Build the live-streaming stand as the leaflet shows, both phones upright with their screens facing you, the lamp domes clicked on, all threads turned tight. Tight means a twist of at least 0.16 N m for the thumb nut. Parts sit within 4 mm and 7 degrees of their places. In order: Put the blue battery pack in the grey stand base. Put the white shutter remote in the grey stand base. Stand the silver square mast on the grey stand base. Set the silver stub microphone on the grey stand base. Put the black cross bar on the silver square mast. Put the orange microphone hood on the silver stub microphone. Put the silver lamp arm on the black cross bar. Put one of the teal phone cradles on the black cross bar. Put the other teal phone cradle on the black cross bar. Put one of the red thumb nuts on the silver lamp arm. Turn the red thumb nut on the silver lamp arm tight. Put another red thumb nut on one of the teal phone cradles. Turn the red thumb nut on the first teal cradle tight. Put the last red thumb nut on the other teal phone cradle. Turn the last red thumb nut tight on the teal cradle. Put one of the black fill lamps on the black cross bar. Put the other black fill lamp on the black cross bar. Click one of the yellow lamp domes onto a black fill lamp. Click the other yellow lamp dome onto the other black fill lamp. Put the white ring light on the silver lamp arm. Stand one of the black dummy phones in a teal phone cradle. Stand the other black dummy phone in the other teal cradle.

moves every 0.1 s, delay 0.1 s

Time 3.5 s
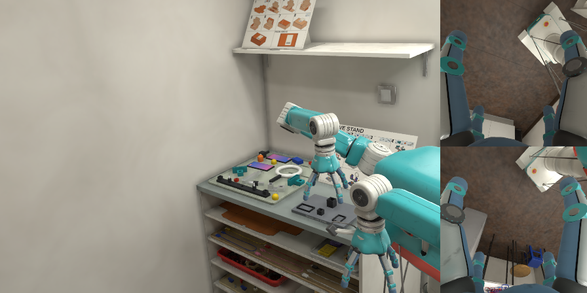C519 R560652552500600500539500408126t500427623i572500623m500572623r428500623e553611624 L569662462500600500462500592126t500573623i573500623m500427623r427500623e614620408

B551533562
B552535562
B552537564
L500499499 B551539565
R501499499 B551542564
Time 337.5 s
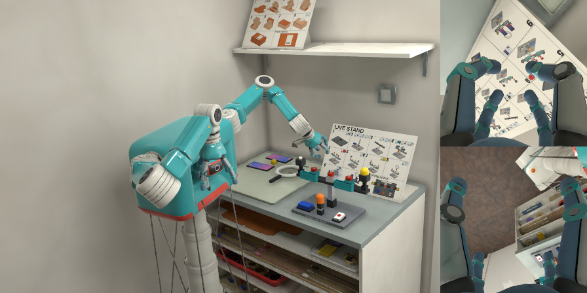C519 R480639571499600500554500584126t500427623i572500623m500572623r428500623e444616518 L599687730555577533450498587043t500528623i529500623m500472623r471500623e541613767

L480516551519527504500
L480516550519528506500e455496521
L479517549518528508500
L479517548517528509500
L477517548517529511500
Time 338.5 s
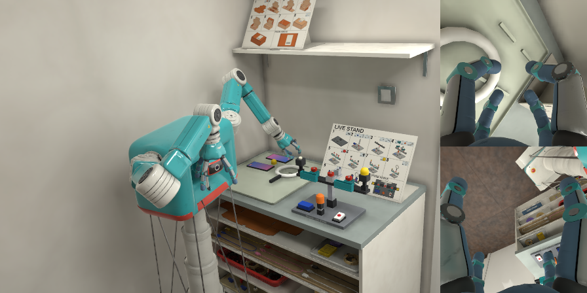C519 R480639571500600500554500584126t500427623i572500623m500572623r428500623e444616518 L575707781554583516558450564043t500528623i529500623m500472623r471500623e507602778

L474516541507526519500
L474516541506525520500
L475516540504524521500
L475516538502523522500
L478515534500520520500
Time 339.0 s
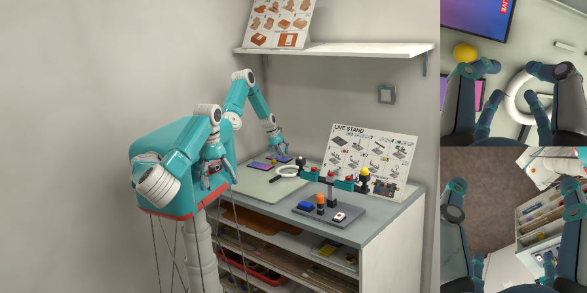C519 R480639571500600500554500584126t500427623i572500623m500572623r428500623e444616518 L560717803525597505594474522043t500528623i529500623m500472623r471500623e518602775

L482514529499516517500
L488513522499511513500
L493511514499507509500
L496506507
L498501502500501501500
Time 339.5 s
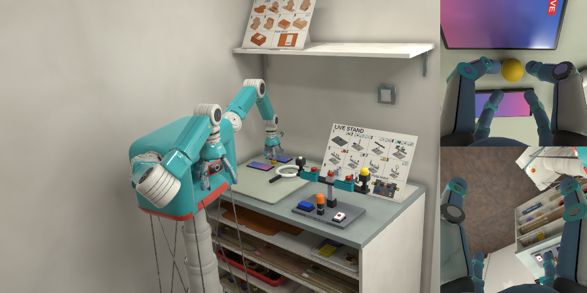C519 R480639571500600500554500584126t500427623i572500623m500572623r428500623e444616518 L552725815501600499600499499043t500528623i529500623m500472623r471500623e530614775

hold
hold
L501501500
L502504500
L501509500
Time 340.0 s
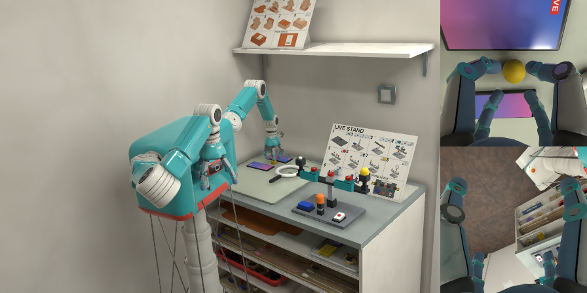C519 R480639571500600500554500584126t500427623i572500623m500572623r428500623e444616518 L552726815501600499600499498043t500528623i529500623m500472623r471500623e531615775

L500512500
L500510500
L499506500
L499502501
hold
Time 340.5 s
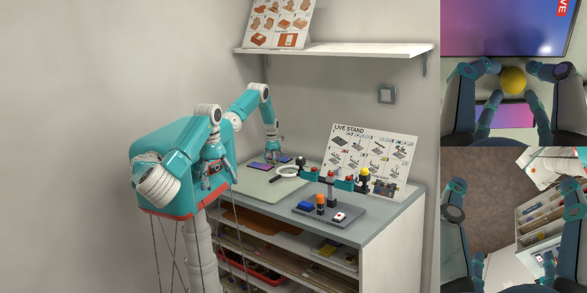C519 R480639571500600500554500584126t500427623i572500623m500572623r428500623e444616518 L552731815501600499600499499043t500528623i529500623m500472623r471500623e534620775

hold
L500499500t500496500i496500500m500504500r504500500
Li495500500m500505500
Lt500496500i495500500r504500500
Lt500496500i495500500m500505500r504500500
Lt500496500i495500500m500505500r504500500
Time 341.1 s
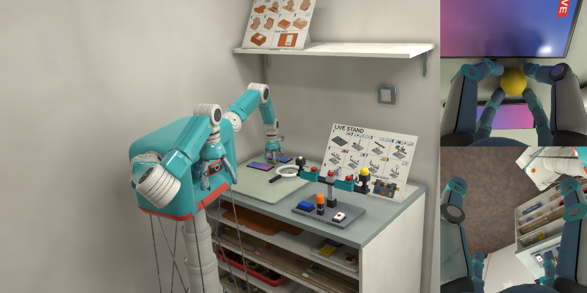C519 R480639571500600500554500584126t500427623i572500623m500572623r428500623e444616518 L552731815501600499600499499035t500524623i524500623m500476623r475500623e534620775

Lt500496500i495500500m500505500r504500500
Lt500496500i495500500m500505500r505500500
Lt500501500i495500500m500501500r505500500
Lt500499499i498500499m500502499r501500499
Lt500488495i484500492m500517492r515500493
Lt500478489i471500481m500530481r529500482
Lt500474484i464500473m500536473r536500474
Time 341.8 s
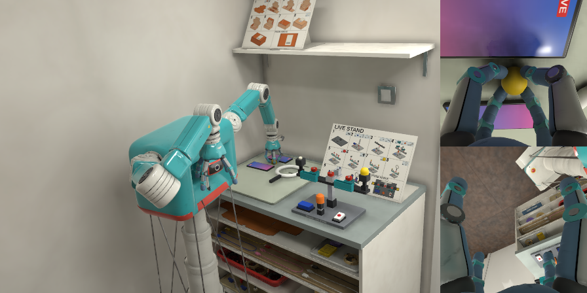C519 R480639571500600500554500584126t500427623i572500623m500572623r428500623e444616518 L552731815501600499600499499025t500519623i518500623m500481623r480500623e534620775

Lt500477485i467500476m500532477r532500478
L500498500t500477485m500533475r532500477
L500494499t500476485i467500475m500534475r533500476
L500487499t500476484i466500474m500534474
L500481498500502501500
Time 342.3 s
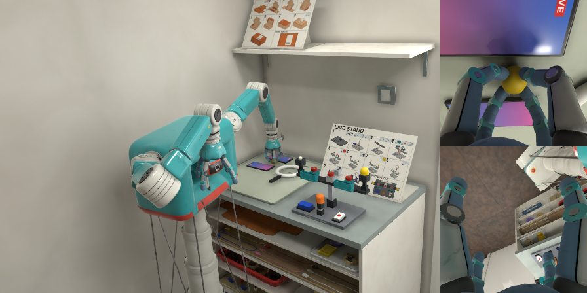C519 R480639571499600500554500584126t500427623i572500623m500572623r428500623e444616518 L552729815500600499600500498022t500518622i517500622m500482622r482500622e533619775

L503481488495508505500
L508484476490514509500
L513485465486519510500
L515484457484522510500
L515483453484523509500
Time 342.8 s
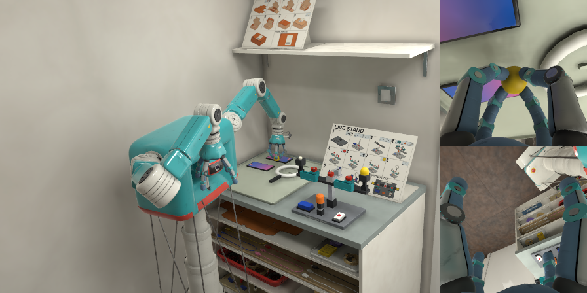C519 R480639571500600500554500584126t500427623i572500623m500572623r428500623e444616518 L556720803487598485596509474022t500518622i517500622m500482622r482500622e530614775

L515482452484524508500
L515480450484525506500
L515479449485526505500
L513477450487526503500
L511476450488527501500
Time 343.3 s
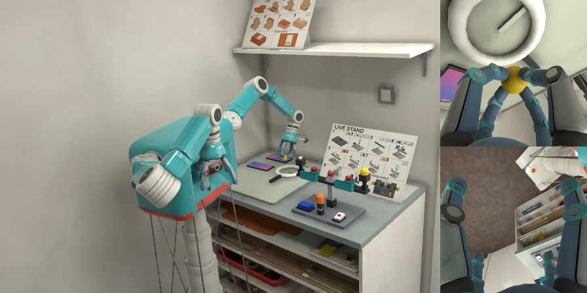C519 R480639571500600500554500584126t500427623i572500623m500572623r428500623e444616518 L565709776464588470572505430022t500518622i517500622m500482622r482500622e532613774

L509474451490528499500
L508473451491529497500
L506472451493529495500
L504471451495528492500
L502470452496527490500
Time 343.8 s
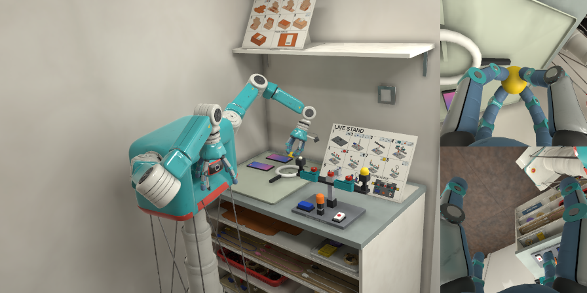C519 R480639571499600500554500584126t500427623i572500623m500572623r428500623e444616518 L569695749455587479525490404022t500518622i517500622m500482622r482500622e532611773

L501470452497527489500
L500471452499525487500
L499472452499523485500
L498473451499521484500
L497476451499520483500
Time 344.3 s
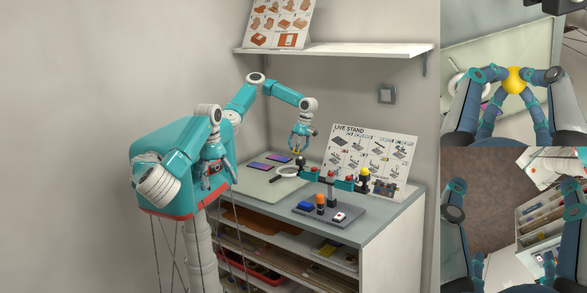C519 R480639571499600500554500584126t500427623i572500623m500572623r428500623e444616518 L570679723472596496474488404022t500518622i517500622m500482622r482500622e532609772

L497481453500517484500
L498486457500513486500
L499494467499509489500
L499501478499506493500
L499502490499503496500
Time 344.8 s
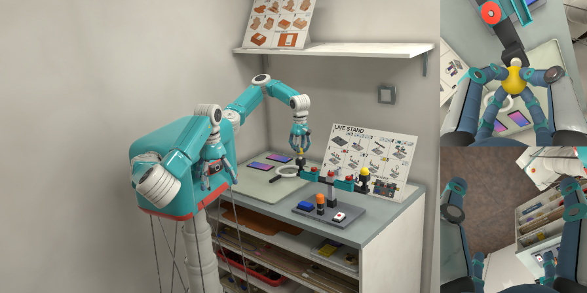C519 R480639571499600500554500584126t500427623i572500623m500572623r428500623e444616518 L570673701498600500449499414022t500518622i517500622m500482622r482500622e540611767

L499500497
L499499500500500500500
hold
L499500501
L498502502500500498500
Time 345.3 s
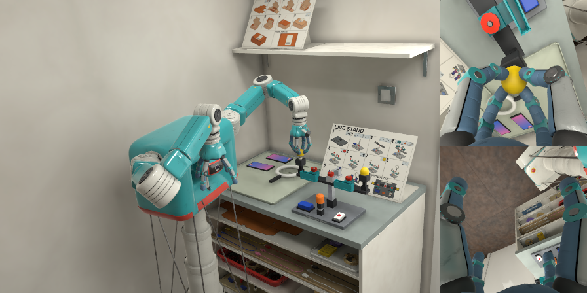C519 R480639571500600500554500584126t500427623i572500623m500572623r428500623e444616518 L570673699500600500447500415022t500518622i517500622m500482622r482500622e542611766

L498503502500500497500
L498504501500500498500
L499506501500500499500
L499506501
L499505501
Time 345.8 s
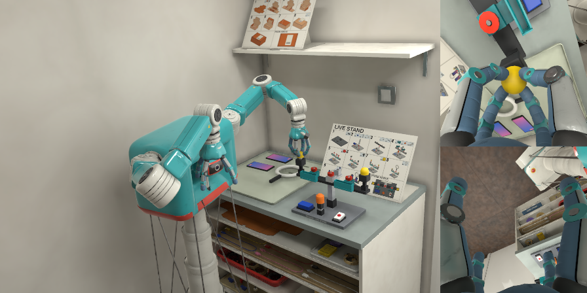C519 R480639571500600500554500584126t500427623i572500623m500572623r428500623e444616518 L570676700503600500447501415022t500518622i517500622m500482622r482500622e541611767

L500505501
L500505500
L499507500
L499509500
L499509500
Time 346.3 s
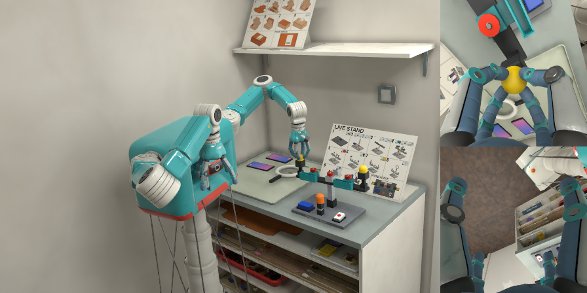C519 R480639571500600500554500584126t500427623i572500623m500572623r428500623e444616518 L570680700503600500447501415022t500518622i517500622m500482622r482500622e542612766

L499511501499500499500
L499512501
L500512501498500500500
L501513500
L501514500499500500500
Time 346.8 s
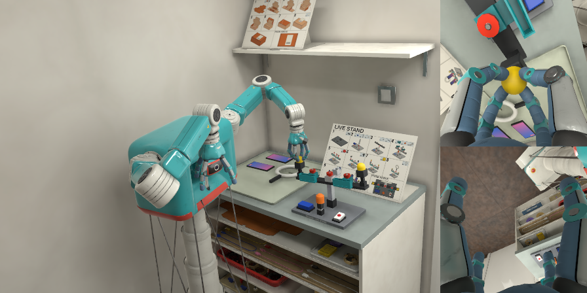C519 R480639571500600500554500584126t500427623i572500623m500572623r428500623e444616518 L569682701504600498447501415022t500518622i517500622m500482622r481500622e541612767

L501514499499500500500
L501514499499500500500
hold
L502511499
L503506498500500502500
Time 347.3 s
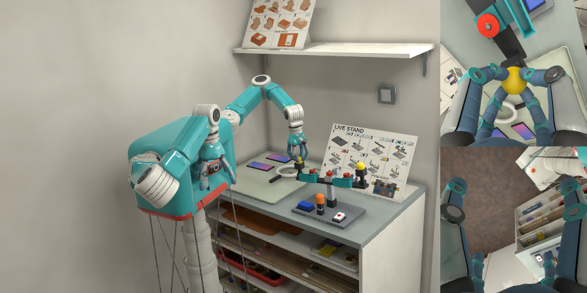C519 R479639571500600500554500584126t500427623i572500623m500572623r428500623e444616518 L568683701506600498447501415022t500518622i517500622m500482622r481500621e540612768

L504500497501500502500
L504496497501500502500
L503492497
L502490498
L501489499
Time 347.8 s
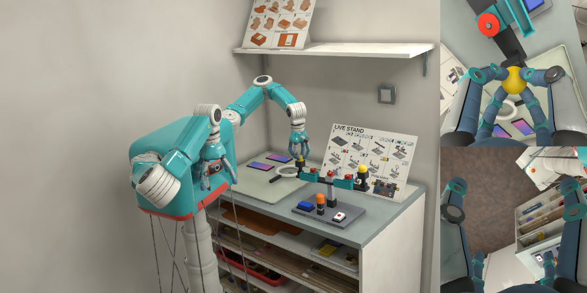C519 R480639571500600500554500584126t500427623i572500623m500572623r428500623e444616518 L570680700503600500447501415022t500518622i517500622m500482622r481500622e542612767

L500489500500500500500
L499491500
hold
L499497501
hold
hold
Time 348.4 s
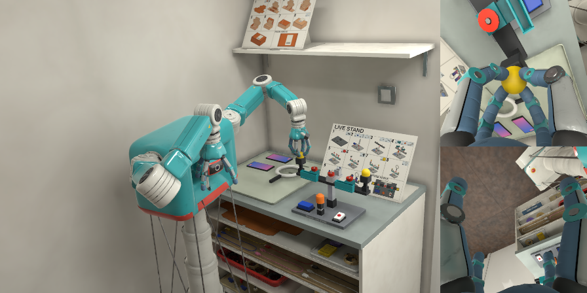C519 R481639571499600500554500584126t500427623i572500623m500572623r428500623e444616518 L570676700503600500447501415022t500518622i517500622m500483622r482500622e541612767

L499501501
L499504501
L499505500
L499504500
L499502500
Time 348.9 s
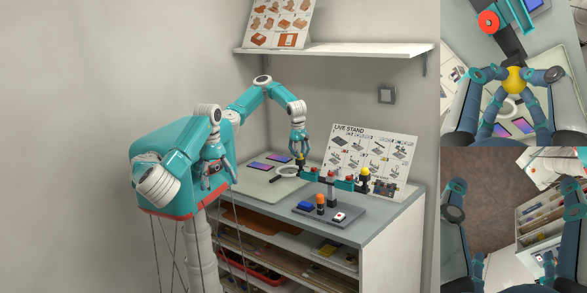C519 R480639571500600500554500584126t500427623i572500623m500572623r428500623e444616518 L570678700503600500447502415022t500518622i517500622m500483622r482500622e541612767

hold
L500500500
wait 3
Lt500487493i481500489m500519489r519500490
L500498500t500501500i499500500m500501500r501500500
Lt500501500i501500500m500499500r499500500
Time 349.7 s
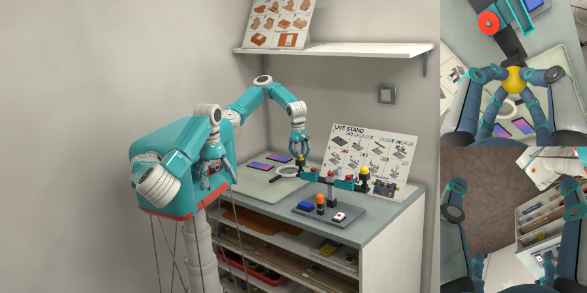C519 R480639571500600500554500584126t500427623i572500623m500572623r428500623e444616518 L570679700503600500447502415022t500518622i517500622m500482622r481500622e542612766

L499497500t500502500i502500500m500498500r497500500
L499494501t500503500i503500500m500497500r497500500
L499491501t500508500i509500500m500491500r492500500
L500489501t500512500i514500500m500487500r488500500
L499488503r490500501
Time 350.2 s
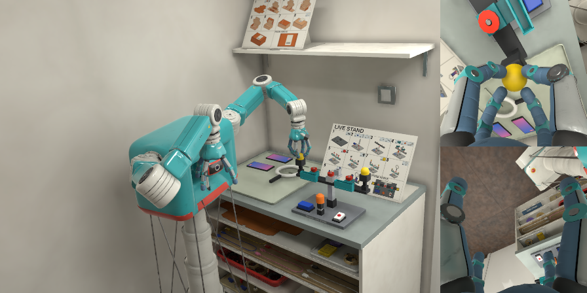C519 R480639571500600500554500584126t500427623i572500623m500572623r428500623e444616518 L570677700503600500447501415032t500523622i522500623m500478623r477500622e541612767

L494487516500497500500t500506501
L490489533500494501500i503500501
L488501546499491501500
L489515552499489501500r499500500
L492527551500488501500e461488511
